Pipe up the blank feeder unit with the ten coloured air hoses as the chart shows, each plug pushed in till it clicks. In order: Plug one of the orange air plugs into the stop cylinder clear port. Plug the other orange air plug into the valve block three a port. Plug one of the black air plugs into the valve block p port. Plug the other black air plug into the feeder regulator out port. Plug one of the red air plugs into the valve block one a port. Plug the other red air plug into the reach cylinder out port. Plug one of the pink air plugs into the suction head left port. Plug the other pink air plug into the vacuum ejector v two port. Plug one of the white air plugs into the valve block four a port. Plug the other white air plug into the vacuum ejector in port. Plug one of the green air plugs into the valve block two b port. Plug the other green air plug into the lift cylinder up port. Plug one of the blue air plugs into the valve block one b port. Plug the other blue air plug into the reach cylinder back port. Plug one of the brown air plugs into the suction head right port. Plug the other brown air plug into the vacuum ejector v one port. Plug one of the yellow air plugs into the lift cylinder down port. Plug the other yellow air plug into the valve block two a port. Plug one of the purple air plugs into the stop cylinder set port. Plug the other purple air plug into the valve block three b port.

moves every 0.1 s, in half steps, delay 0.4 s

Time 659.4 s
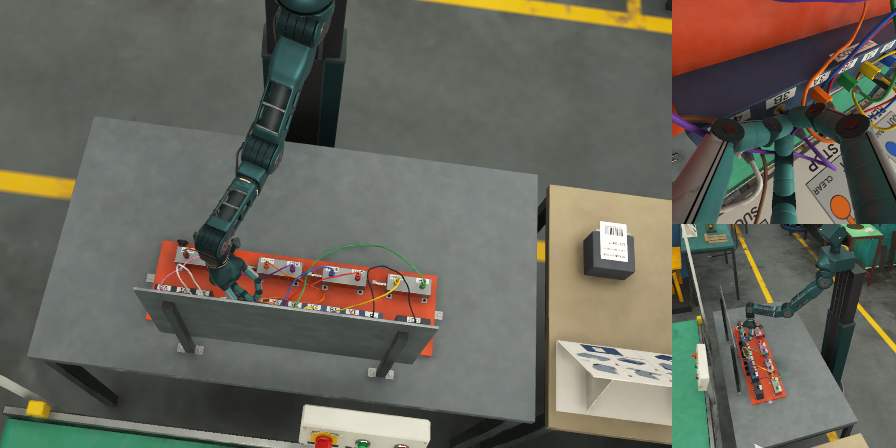C568 R464963384553571455557430457001t500500647i511507651m488507651e470912462

R500500500
hold
hold
hold
Rt500514490
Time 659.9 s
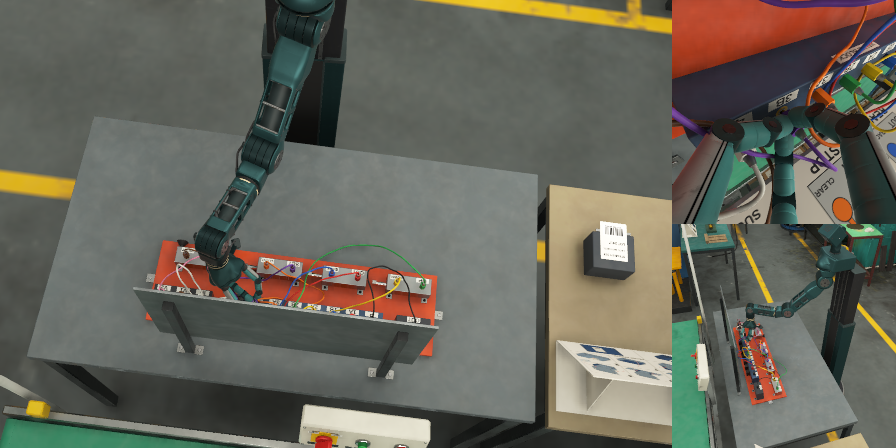C568 R464964384553571455557430457001t500500647i511507651m488507651e470912462

Rt500506495i480489487m519489487
Rt500491502i495497497m505497497
Rt500482504i505503501m495503501
Rt500479505i507504502m493504502
Rt500482504i508505502m492504502
Rt500485504i505503502
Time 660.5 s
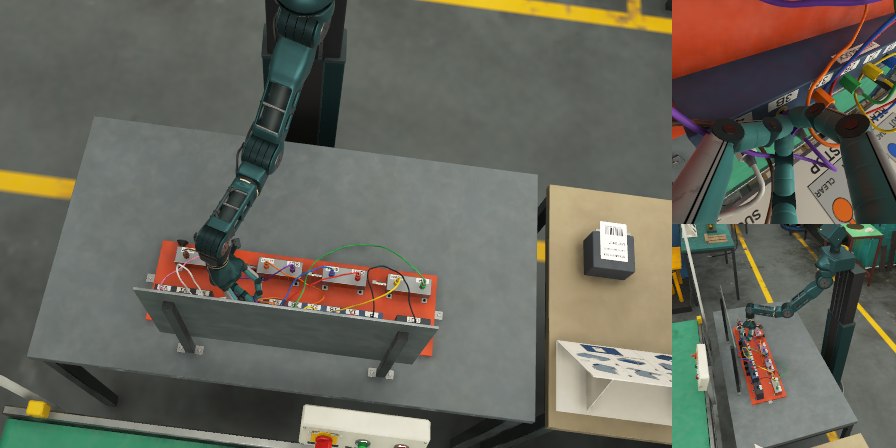C568 R464964384553572455557430457001t500500647i511507651m488507651e470912462

Rt500486504i501501501m498501501
Rt500486504
R497504501t500486504m501499500
R497502501503500502500t500486505
R500500500509500509500
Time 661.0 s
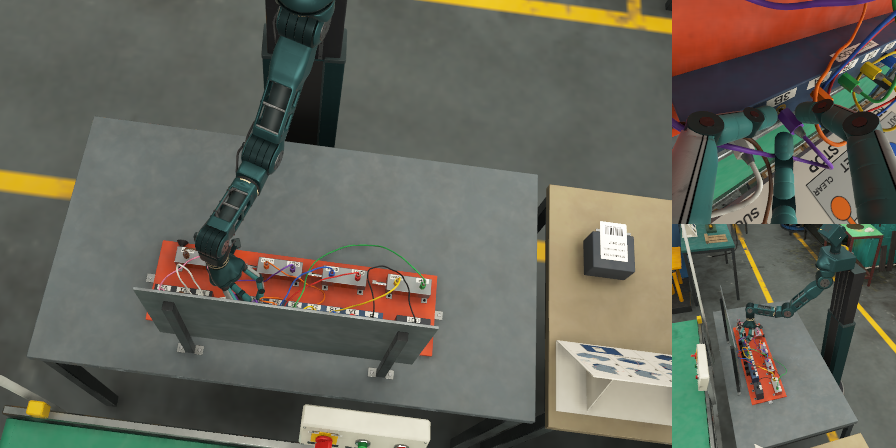C568 R464963383553571455557430457024t500483650i519511653m481511652e470912462

R505502496515500518500t500496502i496497498m504498498
R508502493520498522500t500499502i500500499m501500500
R511500492523498524500i501500500m499500500
R511498492523498524500
R509496491520500525500t500498501
